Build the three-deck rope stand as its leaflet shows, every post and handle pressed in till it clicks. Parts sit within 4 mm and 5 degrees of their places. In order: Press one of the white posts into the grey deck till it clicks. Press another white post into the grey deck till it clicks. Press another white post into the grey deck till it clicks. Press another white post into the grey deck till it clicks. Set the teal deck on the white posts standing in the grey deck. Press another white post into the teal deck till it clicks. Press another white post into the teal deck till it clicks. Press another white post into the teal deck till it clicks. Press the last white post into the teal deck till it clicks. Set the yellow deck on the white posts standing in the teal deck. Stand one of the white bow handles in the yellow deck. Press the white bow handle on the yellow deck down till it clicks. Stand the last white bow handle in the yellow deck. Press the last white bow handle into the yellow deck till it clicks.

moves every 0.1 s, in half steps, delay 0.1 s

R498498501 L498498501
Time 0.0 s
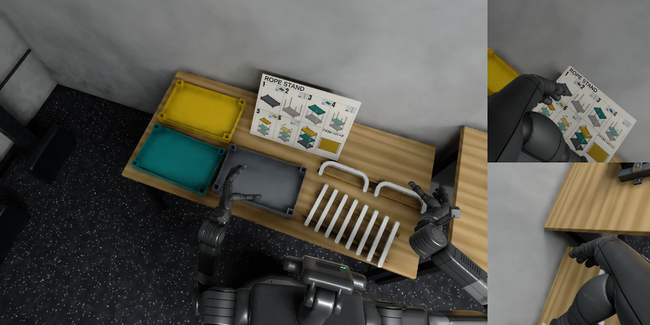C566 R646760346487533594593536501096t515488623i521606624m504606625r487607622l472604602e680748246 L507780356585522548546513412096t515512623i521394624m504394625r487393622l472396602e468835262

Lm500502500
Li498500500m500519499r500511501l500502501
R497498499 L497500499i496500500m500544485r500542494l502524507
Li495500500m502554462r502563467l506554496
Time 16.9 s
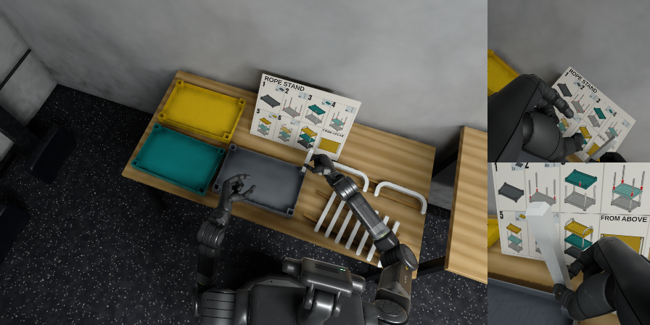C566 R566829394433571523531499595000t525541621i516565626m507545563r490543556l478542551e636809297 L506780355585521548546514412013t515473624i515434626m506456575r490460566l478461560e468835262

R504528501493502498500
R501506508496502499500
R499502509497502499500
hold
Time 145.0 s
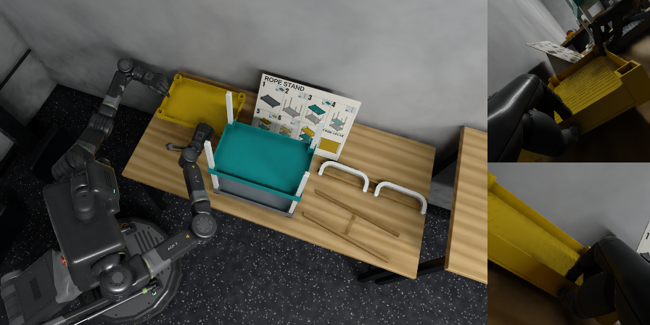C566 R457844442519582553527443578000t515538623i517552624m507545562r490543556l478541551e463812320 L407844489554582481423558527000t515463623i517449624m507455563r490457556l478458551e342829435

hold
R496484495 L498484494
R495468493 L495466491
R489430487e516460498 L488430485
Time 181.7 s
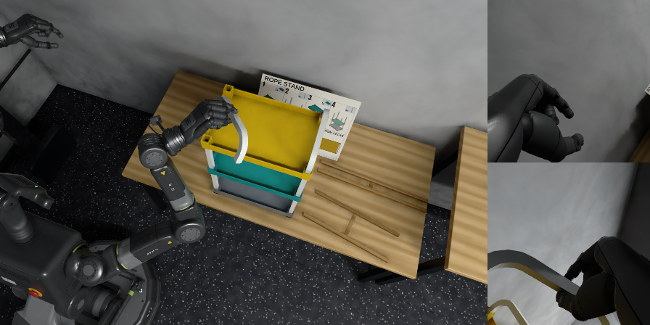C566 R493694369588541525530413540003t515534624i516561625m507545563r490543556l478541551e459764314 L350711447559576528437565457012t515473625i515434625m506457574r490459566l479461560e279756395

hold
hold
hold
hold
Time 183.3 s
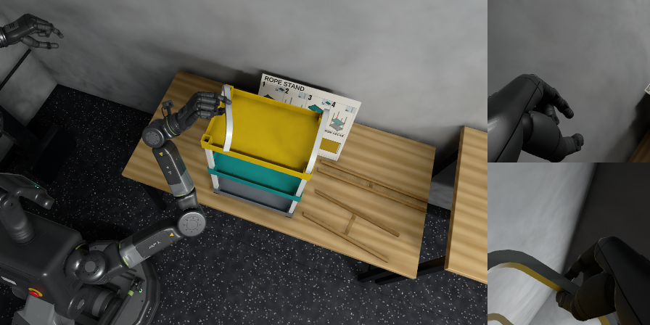C566 R488705385599513505511403520003t515534624i516561625m507545563r490543556l478541551e457777321 L351711447559576528437565457012t515473625i515434625m506457574r490459566l479461560e279756395

R469516562518540479500
R458520555518540474500
R455528546515534476500
R462532530510524480500
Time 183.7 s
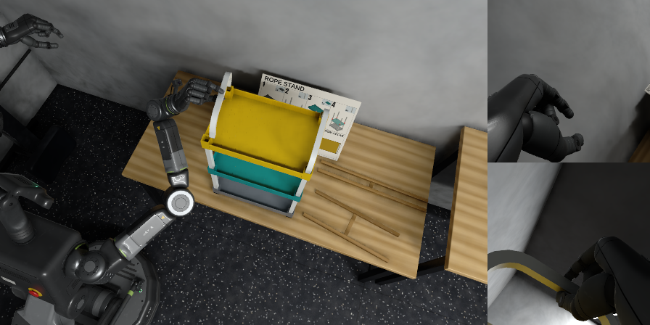C566 R482710397598498479499400506003t515534624i516561625m507545563r490543556l478541551e447776336 L350711447559576528437565457012t515473625i515434625m506457574r490459566l479461560e279756395

R476532515506516487500
R491526503
R497518499
R499508496
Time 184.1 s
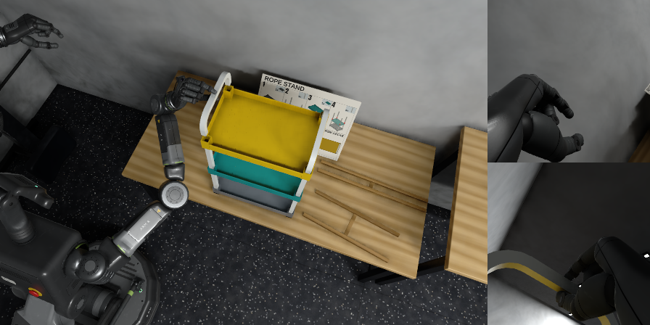C566 R478716400595491469492400503003t515534624i516561625m507545563r490543556l478541551e441778342 L350711447559576528437565457012t515473625i515434625m506457574r490459566l479461560e279756395

hold
hold
hold
hold
hold
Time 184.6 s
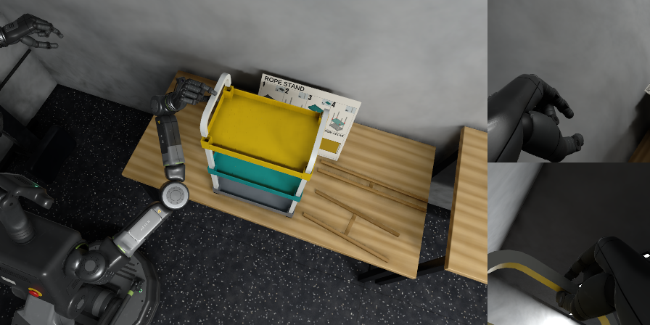C566 R478717400595492469492400503003t515534624i516561625m507545563r490543556l478541551e441779342 L350711447559576528437565457012t515473625i515434625m506457574r490459566l479461560e279756395

R501498496
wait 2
R499496498
hold
R497496497502500499500
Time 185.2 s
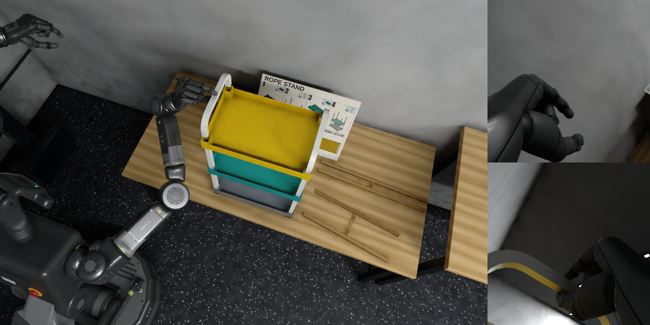C566 R478717400595492469492400503003t515534624i516561625m507545563r490543556l478541551e442779342 L350711447559576528437565457012t515473625i515434625m506457574r490459566l479461560e279756395

R498500494
R498506494503500501500
R500512494
R500516494503500501500
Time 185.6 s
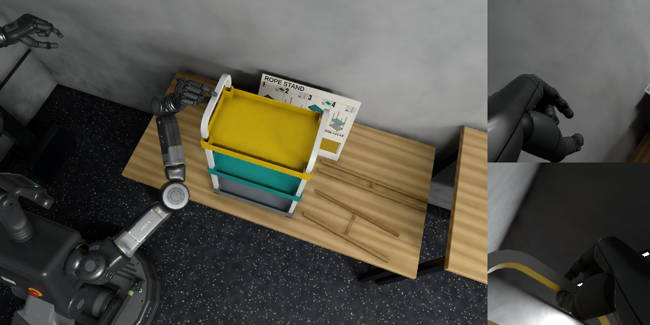C566 R478718399595492469492400501003t515534624i516561625m507545563r490543556l478541551e442779342 L350711447559576528437565457012t515473625i515434625m506457574r490459566l479461560e279756395

R500522494
R499526496
R499524498
R499518496
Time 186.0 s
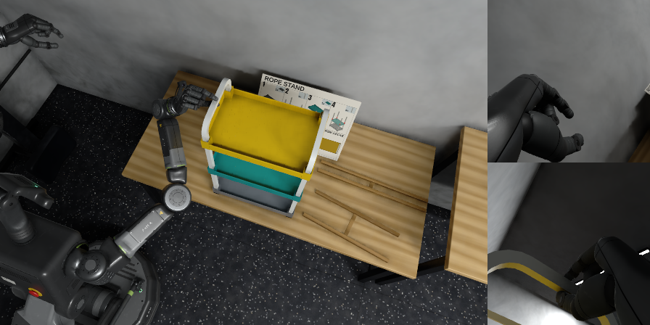C566 R478723399595493469493400501003t515534624i516561625m507545563r490543556l478541551e443782341 L350711447559576528437565457012t515473625i515434625m506457574r490459566l479461560e279756395

R499510496
hold
hold
R497502499t501505499i501495499
R497504499t500501500i500499500
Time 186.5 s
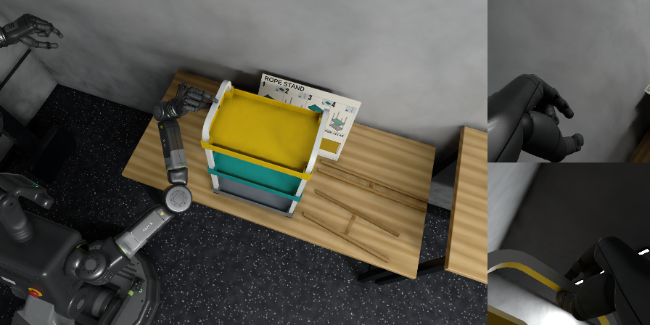C566 R478725399595493469493400501003t515535624i516561625m507545563r490543556l478541551e443784340 L350711447559576528437565457012t515473625i515434625m506457574r490459566l479461560e279756395

Rt500499500i500501500
R499502498t500497500i500500499
Rt500497500i500500499
R496498499t500496500i500500499
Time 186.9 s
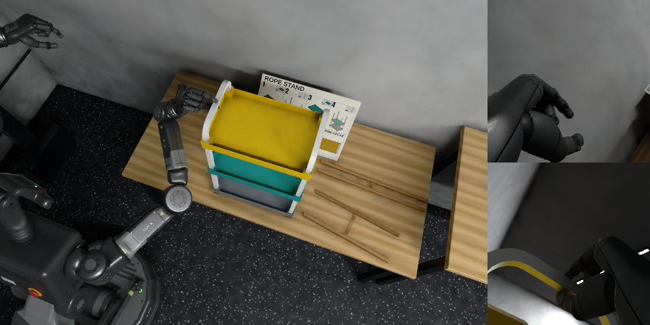C566 R478726399595493469493400501006t515534624i515565625m507545563r490543556l478541551e443785340 L350711447559576528437565457012t515473625i515434625m506457574r490459566l479461560e279756395

R480498503t500492500i500504500m500499504r500498504l500499502e493494509
R463496509i500505500m500498507r500499503l501498505
R455490512i500505500m500498507r500498507
R460478512501500502500i500501500m499500506l500499502
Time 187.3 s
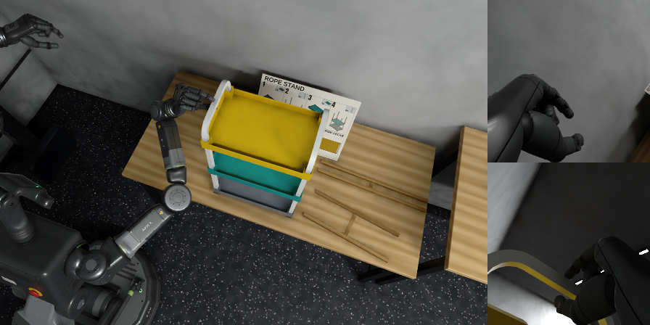C566 R475726400595493469493400501015t515526624i515569625m507543567r490542559l478540553e442784342 L351711447559576528437565457012t515473625i515434625m506457574r490459566l479461560e279756395

R480448509501500508500i500499500m499501504r500500503l500500502
R506418504502502512500m500500502r500500502
R522414490503500516500m500501502r500500502
R532434478504498518500l500500502
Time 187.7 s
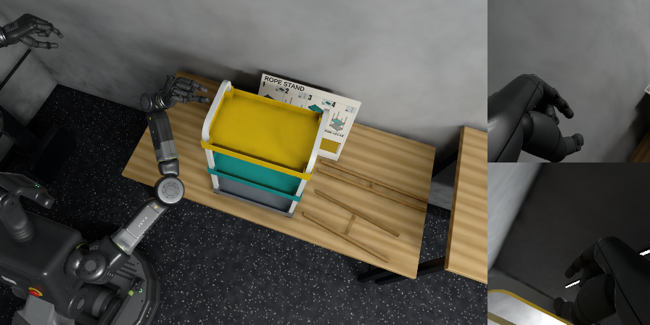C566 R471717402595498468497400500017t515525624i515570625m506543573r490541564l478539557e436777347 L350711447559576528437565457012t515473625i515434625m506457574r490459566l479461560e279756395

R561456470503498516500r500500502
R586476467505498513500
R589496470503500509500l501500501
R567510480504500505500e516496486
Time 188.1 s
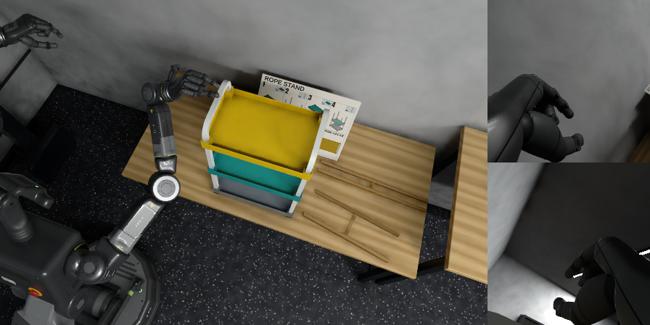C566 R482707398595509469509400497017t515525624i515570625m506544574r490541566l478539559e435770345 L350711447559576528437565457012t515473625i515434625m506457574r490459566l479461560e279756395

R538518489
R516518492500500500500
R506526498498500501500
R505532502
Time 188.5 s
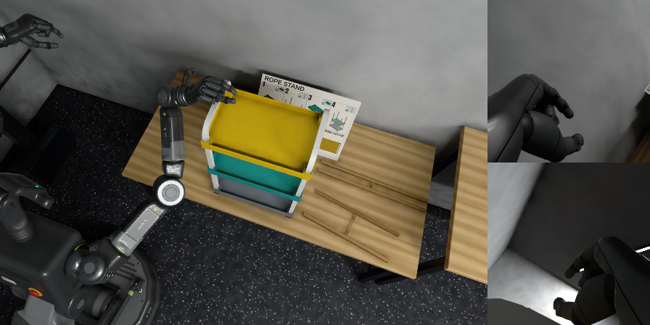C566 R492711395594512469511401496017t515525624i515570625m506544574r490541566l479539559e439770343 L351711447559576528437565457012t515473625i515434625m506457574r490459566l479461560e279756395

R506538504497500503500
R510544509495502504500t500494501
R512542511t499488501
R512536511493502498500t499483501
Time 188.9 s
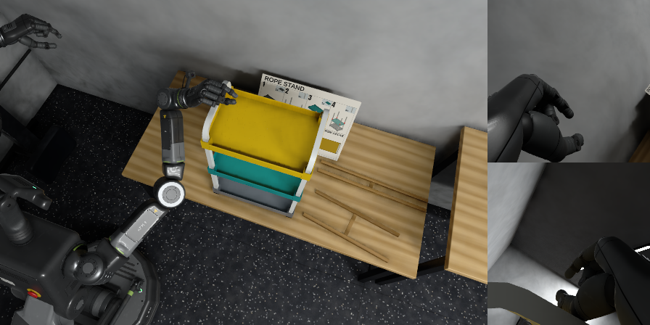C566 R492714395594515469514401495005t516537623i515570625m506544574r490541566l479539559e439772343 L349711446559576528437565457012t515473625i515434625m506457574r490459566l479461560e279756395

R510522505494500496500t499479502
R507508502495500493500t499476502
R504494499497500491500t499474501
R499484496498500488500t500476500
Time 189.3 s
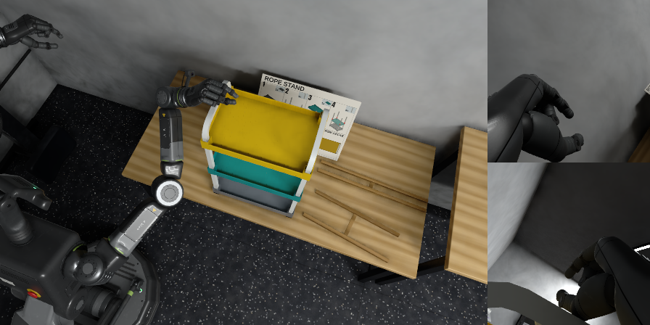C566 R492714395594517469517402495009t515533624i515570625m506544574r490541566l479539559e438771344 L350712447559576527437565457012t515473625i515434625m506457574r490459566l479461560e279757395

R497480497t500481499
R495480498
R493484498t501494500
Rt501504501
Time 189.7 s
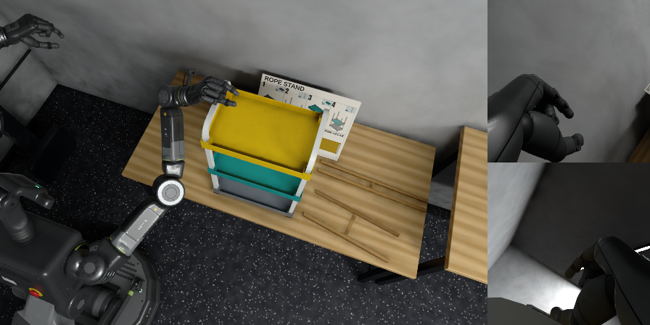C566 R493711395594514469513401495031t514511624i515570625m506544574r490541566l479539559e438770343 L351711447559576528437565457012t515473625i515434625m506457574r490459566l479461560e279756395

Rt500512501
Rt500513500
Rt500509500
Rt500505500
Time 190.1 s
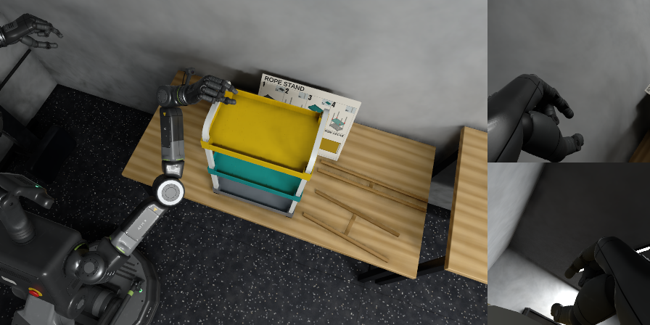C566 R492710395594512469512401496022t515519625i515570625m506544574r490541566l479539559e438770343 L350711447559576528437565457012t515473625i515434625m506457574r490459566l479461560e279756395

hold
hold
hold
R493496498t500496500i500503500 Lt501503500i500497501
R487490498t500491500i500509500 Lt501508500i500491501
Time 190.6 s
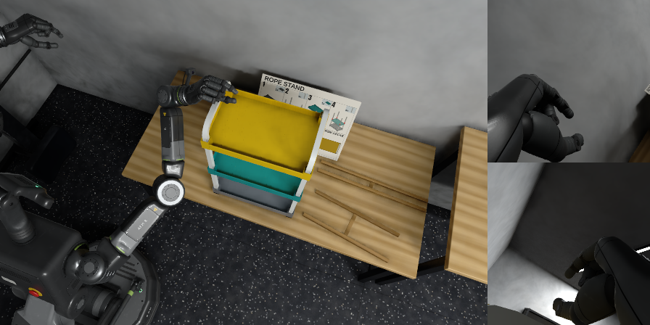C566 R492710395594512469511401496018t515524625i515570625m506544574r490541566l479539559e439770343 L350711447559576528437565457012t515473625i515434625m506457574r490459566l479461560e279756395

R478478493t500486500i500513500 Lt500513500i500486500
R473468484 Lt500515500i500485500
R477456459500502500500
R482448432i500502500
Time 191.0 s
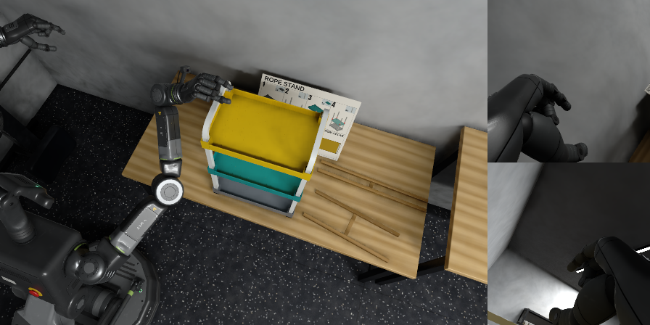C566 R488705393594512469511401496038t515511625i515583625m506544574r490541566l479539559e438768343 L350711447559576528437565457035t515488625i515418626m506457574r490459566l479461560e279756395

R482442409e540490458
R479442399e541490454
R479446410500500500500e531488461
R483456429e518488474
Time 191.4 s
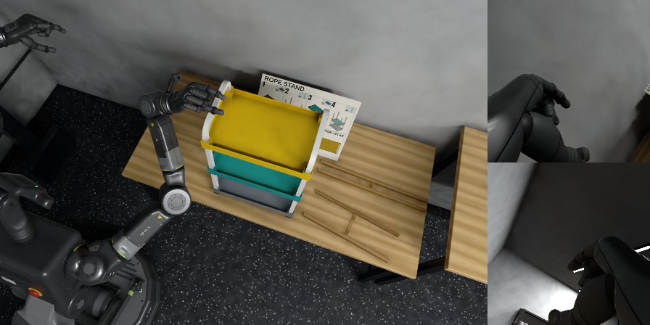C566 R484693375594512469511401496039t515509625i515584625m506544574r490541566l479539559e445766335 L351711447559576528437565457040t515491625i515416626m506457574r490459566l479461560e279756395

R488468455500500500500
R494476472
R497488486
R497494492500500500500
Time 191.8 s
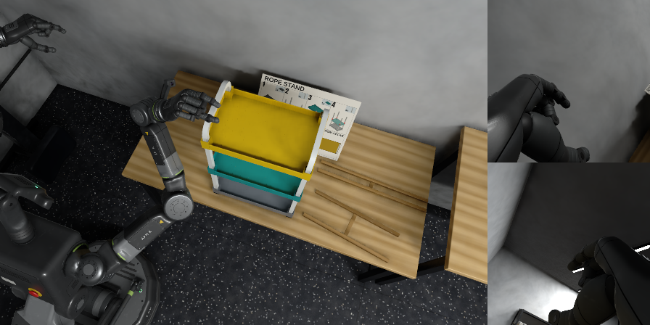C566 R483688367594512469512401496040t515509625i515584625m506544574r490541566l479539559e448764331 L350711447559576528437565457040t515491625i515416626m506457574r490459566l479461560e279756395

hold
hold
hold
hold
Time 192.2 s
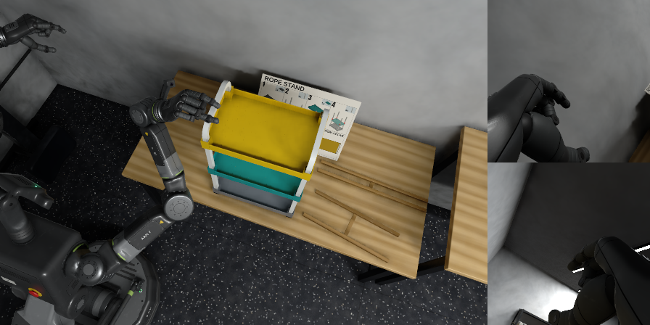C566 R483687366594512469512401496040t515509625i515584625m506544574r490541566l479539559e448764331 L351711447559576528437565457040t515491625i515416626m506457574r490459566l479461560e279756395

hold
hold
hold
hold
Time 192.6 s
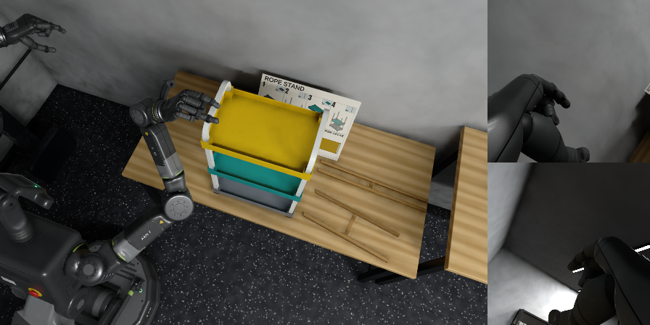C566 R483687366594512469512401496040t515509625i515584625m506544574r490541566l479539559e448764331 L351711447559576528437565457040t515491625i515416626m506457574r490459566l479461560e279756395

done
